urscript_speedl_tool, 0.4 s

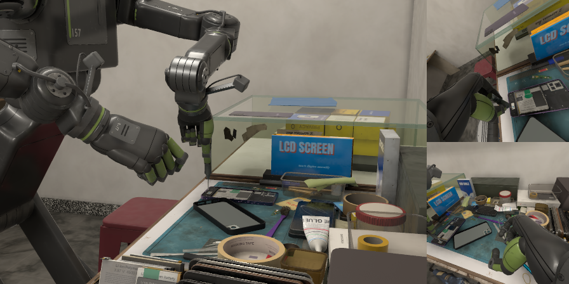R -93 213 773, 20 76 61, 95 0 -30, 16, tips 17 25 107, 17 69 108, 6 44 74, -10 40 66, -21 39 59. L -17 255 1025, 7 100 2, -2 2 -100, 2, tips 17 -34 124, 16 -56 126, 6 -45 62, -10 -44 56, -20 -38 54. Base. Camera 349, 0 21 98, 100 1 0

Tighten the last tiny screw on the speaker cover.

speedl(in_tool([-0.001, 0.000, 0.000, 0.00, 0.00, 0.00]), a=5) # right
rq_move(212) # right
set_thumb([0.000, 0.000, 0.000]) # right
set_index([0.000, 0.000, 0.000]) # right
set_middle([0.000, 0.000, 0.000]) # right
set_ring([0.000, 0.000, 0.000]) # right
set_little([0.000, 0.000, 0.000]) # right
speedl(in_tool([0.015, -0.040, 0.000, 0.13, -0.03, -2.03]), a=5) # left
rq_move(255) # left
set_thumb([0.000, 0.000, 0.000]) # left
set_index([0.000, 0.000, 0.000]) # left
set_middle([0.000, 0.000, 0.000]) # left
set_ring([0.000, 0.000, 0.000]) # left
set_little([0.000, 0.000, 0.000]) # left
set_base([0.000, 0.000, 0.000])
